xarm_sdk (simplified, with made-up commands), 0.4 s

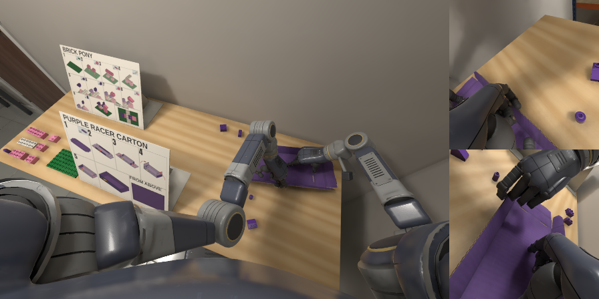R 444 -290 792, 1 0 -100, 14 99 0, 70, tips 14 -11 123, 12 104 124, 6 44 73, -10 41 65, -21 39 59. L 363 -143 815, -9 17 -98, 46 88 12, 32, tips 16 -15 108, 15 -80 109, 6 -44 74, -10 -40 66, -22 -39 60. Base. Camera 98 6 1478, 51 5 -86, 9 -100 0
right.set_servo_cartesian([443.6, -290.1, 791.5, -179.8, 0.7, 172.2])
right.set_gripper_position(617)
right.move_thumb(14.2, -11.0, 123.3)
right.move_index(11.9, 103.8, 123.8)
right.move_middle(6.3, 43.6, 72.8)
right.move_ring(-9.7, 40.7, 64.7)
right.move_little(-21.2, 38.9, 58.8)
left.set_servo_cartesian([363.2, -142.5, 815.0, 173.3, -9.0, 153.7])
left.set_gripper_position(280)
left.move_thumb(15.7, -15.2, 107.8)
left.move_index(15.5, -80.0, 109.0)
left.move_middle(6.2, -43.6, 74.4)
left.move_ring(-9.8, -40.2, 65.7)
left.move_little(-21.5, -38.9, 59.7)
base.move(0.0, 0.0, 0.0)

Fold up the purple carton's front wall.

right.set_servo_cartesian([440.2, -291.4, 780.5, -180.1, 0.1, 172.6])
right.set_gripper_position(590)
right.move_thumb(14.7, -9.5, 124.1)
right.move_index(14.9, 102.8, 125.2)
right.move_middle(6.3, 43.6, 72.9)
right.move_ring(-9.8, 40.9, 64.5)
right.move_little(-20.9, 38.9, 59.0)
left.set_servo_cartesian([395.3, -143.2, 808.2, 173.4, -8.8, 153.9])
left.set_gripper_position(268)
left.move_thumb(16.3, -14.9, 107.4)
left.move_index(15.2, -77.6, 107.6)
left.move_middle(6.2, -43.6, 74.5)
left.move_ring(-9.2, -40.2, 65.8)
left.move_little(-21.3, -38.9, 60.2)
base.move(0.0, 0.1, 0.0)
